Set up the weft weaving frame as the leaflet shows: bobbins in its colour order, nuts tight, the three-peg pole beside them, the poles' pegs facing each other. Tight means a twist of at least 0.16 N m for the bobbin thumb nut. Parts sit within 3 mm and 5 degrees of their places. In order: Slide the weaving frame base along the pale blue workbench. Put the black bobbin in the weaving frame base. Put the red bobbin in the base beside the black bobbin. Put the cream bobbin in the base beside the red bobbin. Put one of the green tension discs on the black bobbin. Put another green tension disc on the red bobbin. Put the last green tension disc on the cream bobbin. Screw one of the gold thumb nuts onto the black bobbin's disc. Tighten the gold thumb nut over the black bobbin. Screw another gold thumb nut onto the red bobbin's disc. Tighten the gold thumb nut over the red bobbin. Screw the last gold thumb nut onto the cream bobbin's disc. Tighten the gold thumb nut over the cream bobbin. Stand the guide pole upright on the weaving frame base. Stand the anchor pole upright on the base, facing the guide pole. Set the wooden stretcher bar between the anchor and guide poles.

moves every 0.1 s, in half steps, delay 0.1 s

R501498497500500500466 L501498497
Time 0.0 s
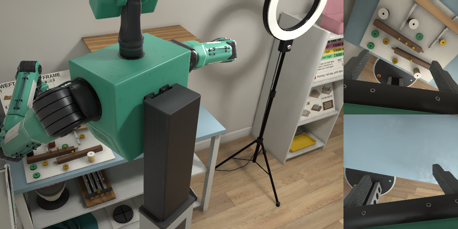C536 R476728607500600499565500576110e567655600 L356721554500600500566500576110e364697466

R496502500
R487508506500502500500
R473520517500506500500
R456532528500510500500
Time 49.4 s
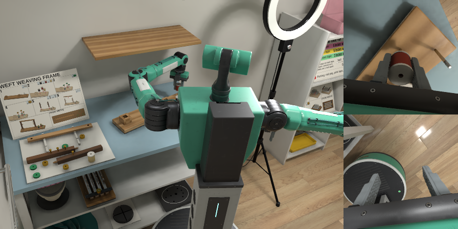C536 R641790605500600500600500491076e713718549 L520769695500600500594500466034e462713622

L497540499
L499540498
L498534496
L498522496
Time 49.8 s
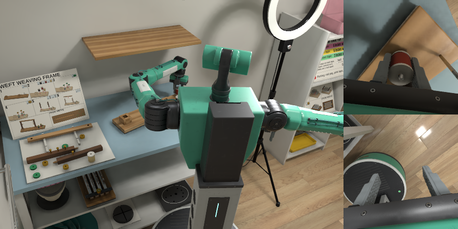C536 R641790605500600500600500491076e713718549 L520777695500600500594500466034e463717621

L497510499502500499514
hold
L499498498500500500500
hold
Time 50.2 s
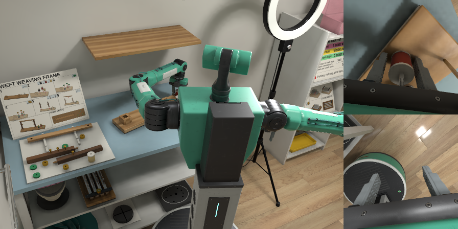C536 R641790605500600500600500491076e713718549 L520780695500600500594500466048e463719621

hold
hold
L496490497
L498480496
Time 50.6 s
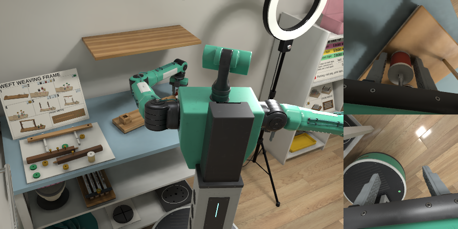C536 R641790605500600500600500491076e713718549 L520780695500600500594500466048e464719621

L498464496
L498452496
L489444492e487472500
L475446481e468470493
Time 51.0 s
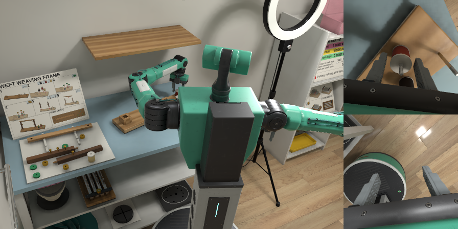C536 R641790605500600500600500491076e713718549 L520772695500600500594500466048e462716621

L452458465
L432476450500498500504
L413494437
L399508428
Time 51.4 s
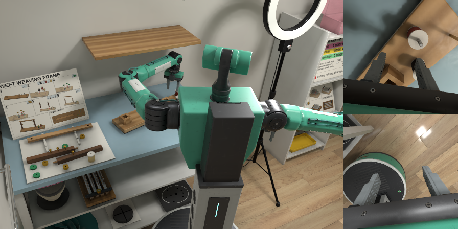C536 R640790605500600500600500491076e713718549 L509765688500600501594501467052e450712617

L392516423e394506431
L391516421499498498500
L391514419
L392514418498498501500
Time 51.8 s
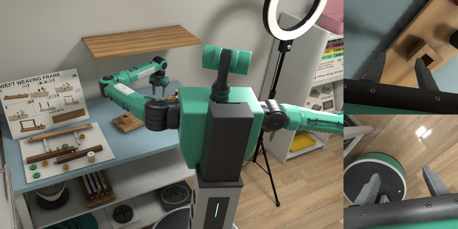C536 R640790605500600500600500491076e713718549 L487768672500600501595500468052e428713603

L398512416
L404508410
L412500403e429484397
L419494395500498500500
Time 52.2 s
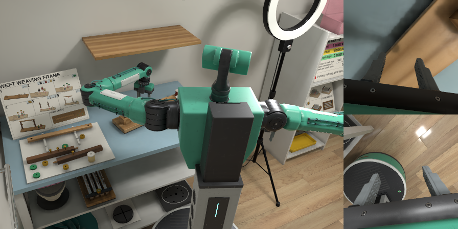C536 R640790605500600500600500491076e713718549 L466770654500600501595500469052e410714583

L425492389
L429490388498498501500
L429488388
L429488388497498499500
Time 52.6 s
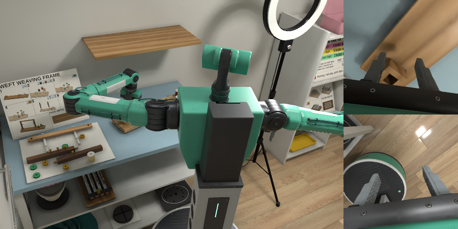C536 R640790604500600500600500491076e713718549 L451769634500600501595501470052e396709559

L430490385
L434492385500498500500
L440496383
L445498380
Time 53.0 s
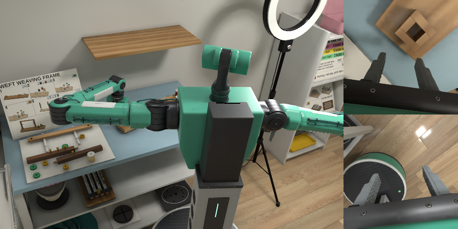C536 R640789604500600500600500491076e713718549 L435767608500600501596500471052e391701530

L452504377498498501500e521458362
L456508375e533460360
L456508375500498500500
L456508375
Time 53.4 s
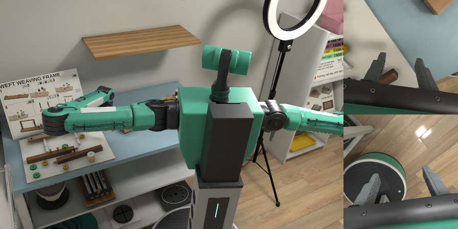C536 R640789604500600500600500491076e713718549 L424768582500600501596500472052e395692499

L459508376e568450377
L459508378498498501500e574458390
L464508393e571464407
L471506412e561470429
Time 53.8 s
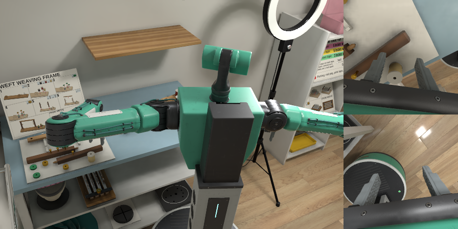C536 R640789604500600500600500491076e713719549 L415770556500600500596500473052e409681472

L479504437e545480454
L486502462e526488472
L494500483
hold
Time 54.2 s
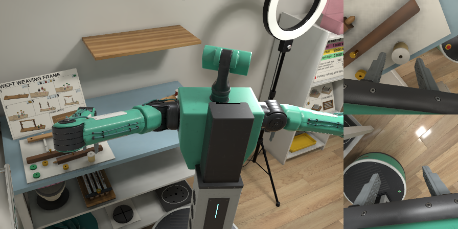C536 R640789604500600500600500491076e713719549 L411771545500600500596500473052e419677461

L499500498
hold
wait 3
L503500501
hold
